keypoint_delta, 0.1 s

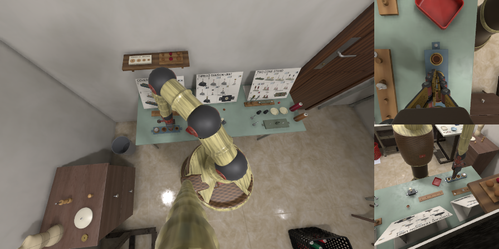R -143 1084 386, 0 100 0, 9 0 -100, 1. Base. Camera 1128, 0 93 36, 100 0 0

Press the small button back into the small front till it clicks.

R499507500500501495500501504
